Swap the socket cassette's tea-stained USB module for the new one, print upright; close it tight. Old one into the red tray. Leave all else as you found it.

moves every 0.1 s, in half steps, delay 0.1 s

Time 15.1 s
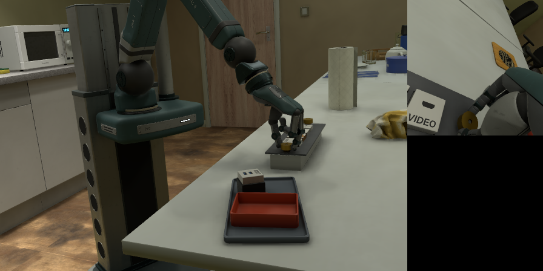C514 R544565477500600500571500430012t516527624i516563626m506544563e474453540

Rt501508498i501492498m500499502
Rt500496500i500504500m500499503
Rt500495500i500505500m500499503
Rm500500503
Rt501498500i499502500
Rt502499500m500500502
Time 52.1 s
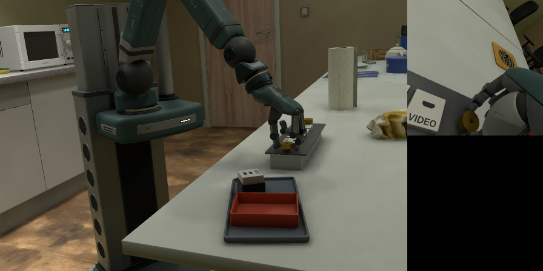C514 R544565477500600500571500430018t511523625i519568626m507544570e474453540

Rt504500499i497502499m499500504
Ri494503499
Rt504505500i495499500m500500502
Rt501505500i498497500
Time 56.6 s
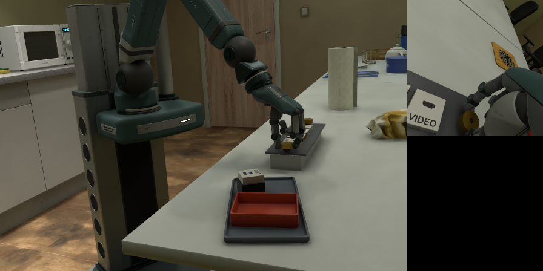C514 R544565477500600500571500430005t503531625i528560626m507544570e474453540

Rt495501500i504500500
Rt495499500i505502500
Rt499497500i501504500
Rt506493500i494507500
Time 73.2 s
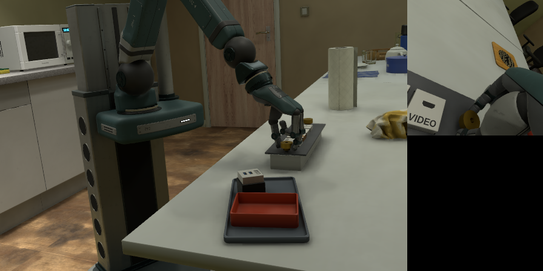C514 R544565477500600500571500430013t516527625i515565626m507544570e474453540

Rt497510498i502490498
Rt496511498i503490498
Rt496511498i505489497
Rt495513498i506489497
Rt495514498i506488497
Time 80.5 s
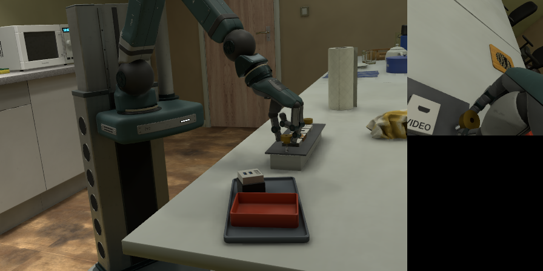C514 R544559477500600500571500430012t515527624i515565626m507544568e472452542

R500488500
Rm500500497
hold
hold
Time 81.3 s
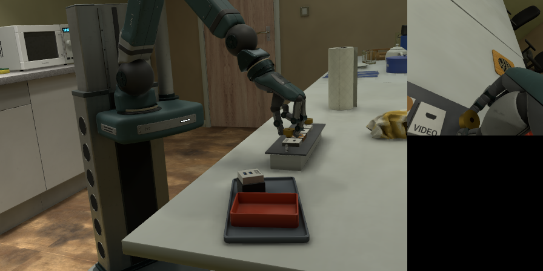C514 R548558483500600500575500434012t515527624i516565625m507545563e472451545

R553502588500478500500
R557502593500476500500
R558502596501476498500
R558502596501476498500
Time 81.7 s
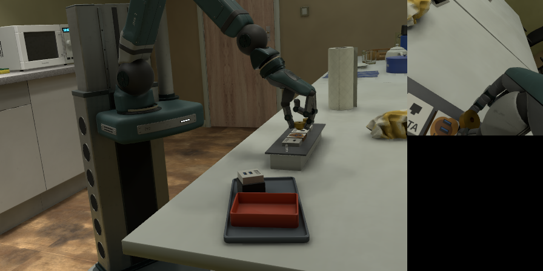C514 R559559501500600500585500447012t515527624i516565625m507545563e475450550

R558502596501478498500
R558500596500478500500
R557502597502478501500
R558502598500476500500
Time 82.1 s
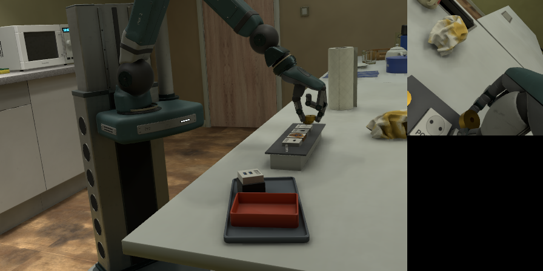C514 R570559519500600500592500462012t515527624i516565625m507545563e479451554

R557502597501478498500
R558500596501478498500
R554504594500480500500
R552512587500480500500
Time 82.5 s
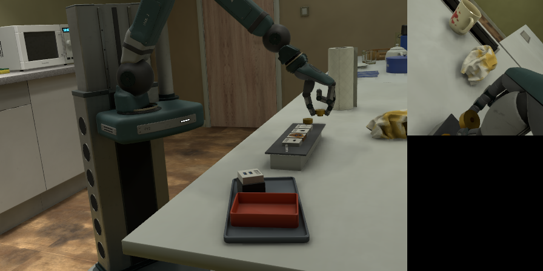C514 R581560538500600500597500477012t515527624i516565625m507545563e485453558

R536536563500486500500
R520560536
R508568517501498498500
R502560508
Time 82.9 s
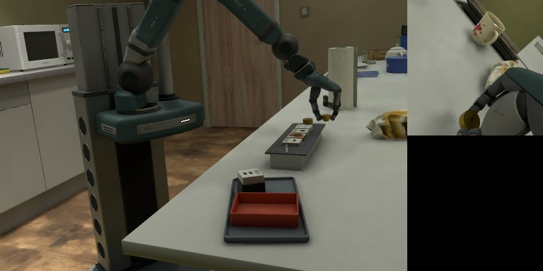C514 R587570546500600500599500483012t515527624i516565625m507545563e493458559

R499542502
R498528499
R500512500
hold
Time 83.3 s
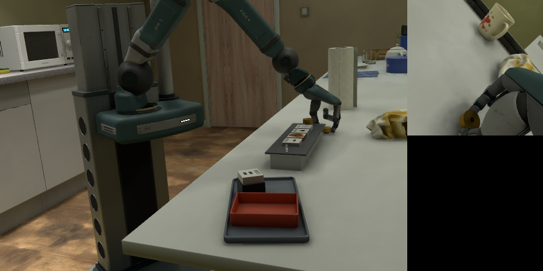C514 R587576547500600500599500483012t515527624i516564625m507545563e497461559

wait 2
Rt501505499i501495499
Rt501500500i500499500
Rt500498500i500502500
Rt500496500i500505500
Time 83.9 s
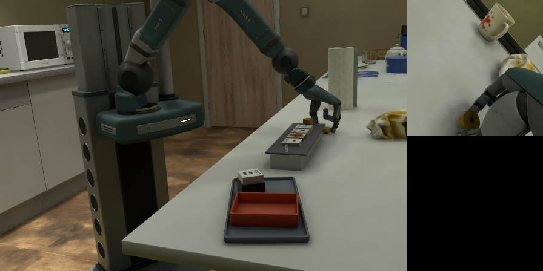C514 R587576547501600500599499483014t515525624i516565625m507545563e497461559

Rt500490500i500512500m500499503
Rt500488500i500514500m500499507
Rt500488500i499513500m500498507
Rt500492500i499510500m499499507
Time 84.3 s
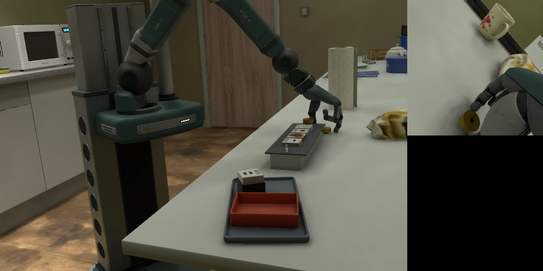C514 R587576547500600500599500483030t515515624i515578625m507544569e497461559

Rm499500505
Ri500503500
Rt500504500i500499500
Rt501509500i501493500
Rt501514499i501489499m500500497
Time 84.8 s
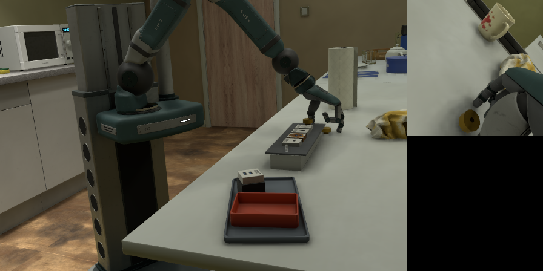C514 R587576547500600500599500483036t515512624i515583625m506543573e497461559

Rt501513499i501489499
Rt501510499i501491499m500500497
R500492500t499494501i499504501m500500503
R500476500t499489501
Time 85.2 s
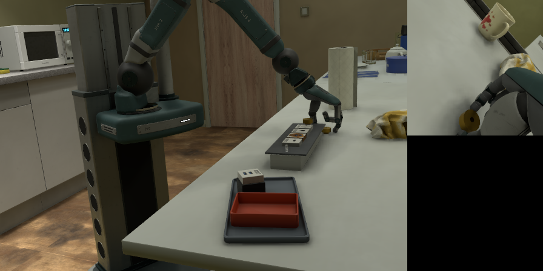C514 R587576547500600500599500483016t516526623i516570624m506543570e496460559

R500468500t499490501
Rt500496500
hold
R500500500
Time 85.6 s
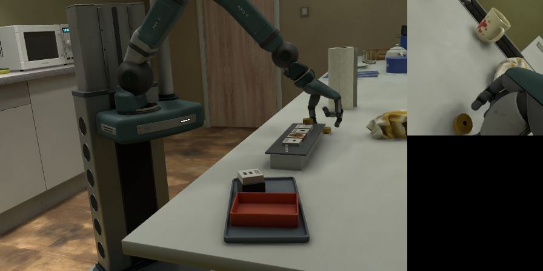C514 R587572547500600500599500483029t515516625i515577626m506543574e494459559

R500496500
R500484500
R498468499
R497448498
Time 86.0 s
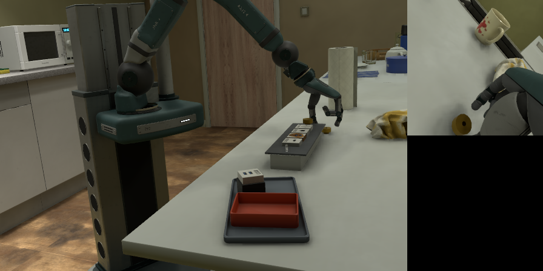C514 R587570547500600500599500483029t515516624i515577626m506543574e492458559

R490436494500502500500
R470444481500506500500
R448458467500508500500
R437474460500510500500
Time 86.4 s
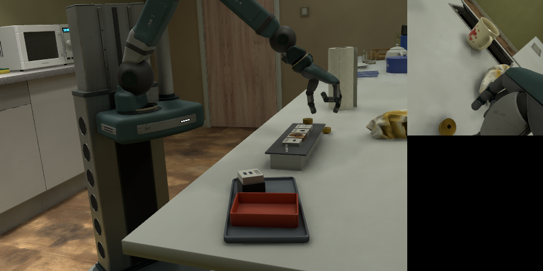C514 R583559544500600500598500481029t515516624i515577626m506544574e483452560

R441484463500510500500
R454494471501508503500
R470498481501506503500
R486500489
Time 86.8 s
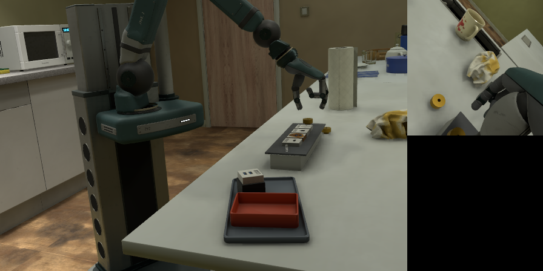C514 R571556538500600500597500474029t515516624i515577626m506544574e475449560

R496498495
hold
hold
R501514498
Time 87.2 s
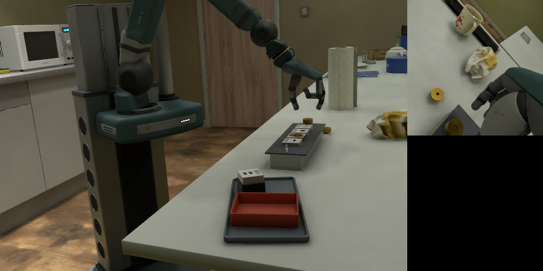C514 R571555537500600500596500474029t515516624i515577626m506544574e475449560

R501528498
R501534498
R499532497
R498530499
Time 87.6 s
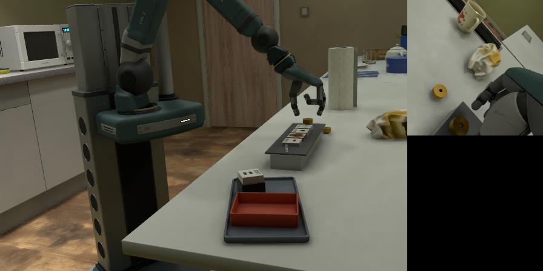C514 R571561537500600500596500474029t515516624i515577626m506544574e478450558

R500526500
R500516500
hold
hold
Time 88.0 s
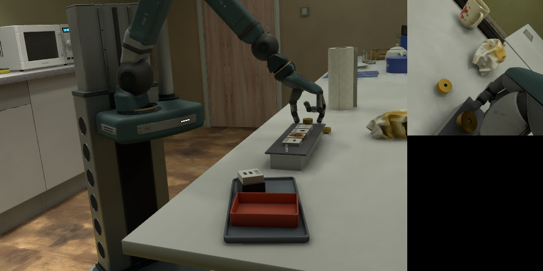C514 R571565537500600500596500474029t515516624i515577626m506544574e481451558

hold
Rt500506500i500494500
hold
Rt500506500i500494500
Rt500505500i500494500
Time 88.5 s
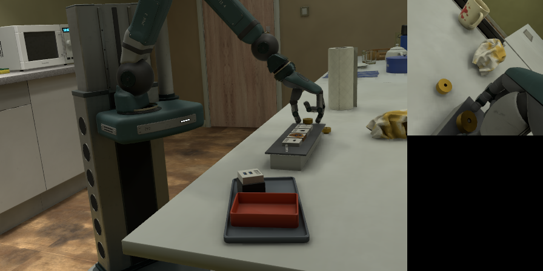C514 R571565537500600500596500474021t515521624i515572626m506543574e481451558

Rt500504500i500494500
Rt500504500i500494500
Rt500504500i500494500
Rt500505500i500494500
